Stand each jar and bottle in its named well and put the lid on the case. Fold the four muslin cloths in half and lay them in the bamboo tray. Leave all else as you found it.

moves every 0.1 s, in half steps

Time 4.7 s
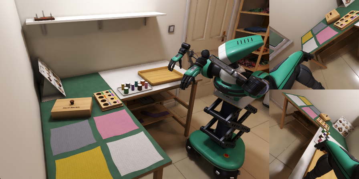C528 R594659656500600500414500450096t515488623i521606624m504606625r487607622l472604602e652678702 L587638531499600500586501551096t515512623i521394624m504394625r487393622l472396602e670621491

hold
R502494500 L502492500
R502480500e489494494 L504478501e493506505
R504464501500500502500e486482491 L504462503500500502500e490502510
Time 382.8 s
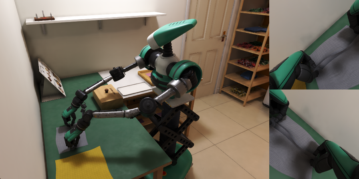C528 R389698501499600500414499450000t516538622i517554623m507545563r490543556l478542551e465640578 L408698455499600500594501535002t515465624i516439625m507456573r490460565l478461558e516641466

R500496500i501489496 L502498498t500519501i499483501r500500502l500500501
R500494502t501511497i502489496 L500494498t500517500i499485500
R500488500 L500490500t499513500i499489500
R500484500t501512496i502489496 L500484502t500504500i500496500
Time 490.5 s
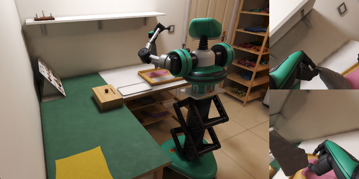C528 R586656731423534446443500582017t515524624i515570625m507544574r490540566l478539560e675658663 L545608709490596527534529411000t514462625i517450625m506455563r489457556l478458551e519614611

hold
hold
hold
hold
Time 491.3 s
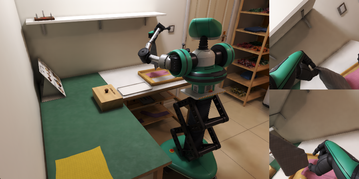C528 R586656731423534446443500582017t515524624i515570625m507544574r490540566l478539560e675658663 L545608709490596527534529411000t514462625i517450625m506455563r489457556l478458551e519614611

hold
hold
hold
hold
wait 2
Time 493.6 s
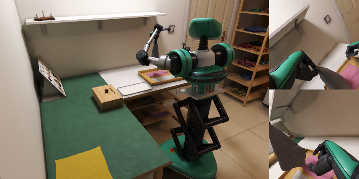C528 R588656727434546441430492571017t515524624i515570625m507544574r490540566l478539560e675655666 L549608702497596529510529405000t514462625i517450625m506455563r489457556l478458551e515617606

R506496489513486497500 L512498482500522500500
R506496489513486495500 L512498482500522500500
R506498489511486494500 L514496480500522500500
R506498489511486496500 L514498480500524500500e491502486
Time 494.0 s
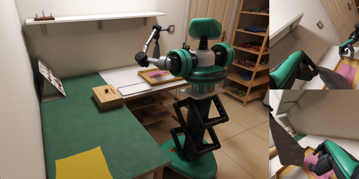C528 R589656725441553439424489564017t515524624i515570625m507544574r490540566l478539560e674653667 L552607699501596529496529405000t514462625i517450625m506455563r489457556l478458551e513619603

R507498487513486497500 L514498482500524500500
R505498487513486495500 L512498482498522498500
R505498487513486495500 L512498480498522498500
R504496489513486497500 L514498480500522500500
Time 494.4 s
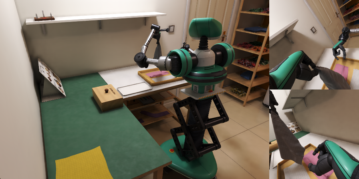C528 R591656722450561439417486554017t515524624i515570625m507544574r490540566l478539560e674651668 L555607695507596528478529407000t514462625i517450625m506455563r489457556l478458551e511620601

R504496489513486497500 L514498482500524500500
R506498489511486496500 L514496482500524500500
R507498487511486496500 L512498482500522500500
R507498487513486495500 L512498480500522500500
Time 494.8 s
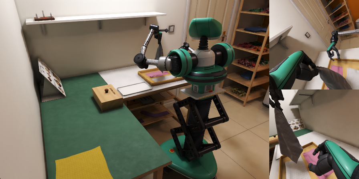C528 R592656720457567440412484545017t515524624i515570625m507544574r490540566l478539560e674649669 L558607691511596527465529411000t514462625i517450625m506455563r489457556l478458551e511621600

R504496489513486495500 L514498480498522498500
R504496489513486497500 L514498482498524498500
R505498487513486497500 L512498482500524500500
R507498487513486495500 L514498482500522500500
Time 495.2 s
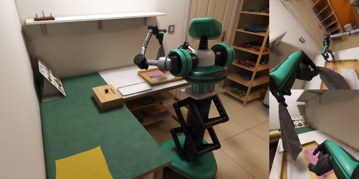C528 R594656717466575443407483533017t515524624i515570625m507544574r490540566l478539560e674648670 L561607687516596525449529419000t514462625i517450625m506455563r489457556l478458551e511623599

R507498487513486495500 L514496482500522500500
R507498487513486497500 L514496482500524500500
R507498487511486496500 L514498480500524500500
R504498489511486496500 L514498482500522500500
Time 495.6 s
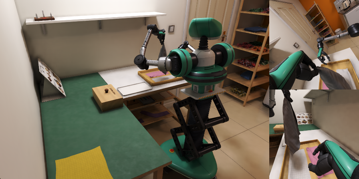C528 R595656715473580447404483523017t515524624i515570625m507544574r490540566l478539560e674647670 L563606683519596522437529428000t514462625i517450625m506455563r489457556l478458551e512624600

R505498487513486495500 L514498482500522500500
R505498487513486497500 L512498482498522500500
R506498489511486496500 L511498484498520500500
R504498491509490496500 L511498488500516500500
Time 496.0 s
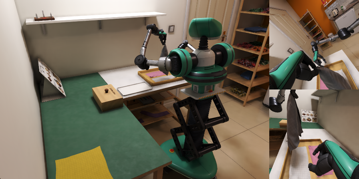C528 R597656712482586452402485510017t515524624i515570625m507544574r490540566l478539560e674646671 L566606679522596518426529440000t514463625i517450625m506455563r489457556l478458551e513624602

R502498492507494497500 L508498491500512498500
R501498496502496498500 L503498495
L501498496500502500500
hold
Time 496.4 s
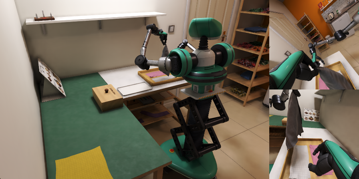C528 R597656712485588454401486507017t515524624i515570625m507544574r490540566l478539560e674645671 L567606678524596517423530444000t514463625i517450625m506455563r489457556l478458551e513625602

hold
L500500500
hold
hold
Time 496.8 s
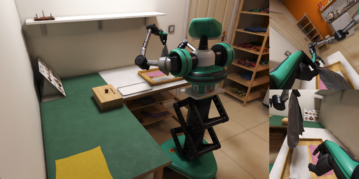C528 R597656712485588454401486507017t515524624i515570625m507544574r490540566l478539560e674645671 L567606678524596517423529444000t514463625i517450625m506455563r489457556l478458551e513625602

hold
hold
hold
hold
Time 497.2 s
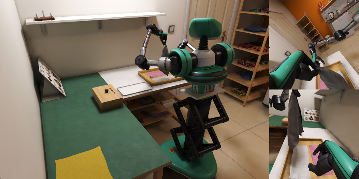C528 R597656712485588454401486507017t515524624i515570625m507544574r490540566l478539560e674645671 L567606678524596517423529444000t514463625i517450625m506455563r489457556l478458551e513625602

hold
hold
hold
hold
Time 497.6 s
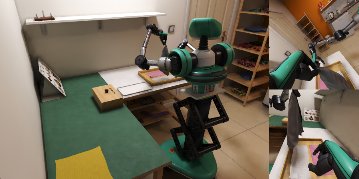C528 R597656712485588454401486507017t515524624i515570625m507544574r490540566l478539560e674645671 L567606678524596517423529444000t514463625i517450625m506455563r489457556l478458551e513625602

hold
hold
hold
R498498500 L502500500500504500500
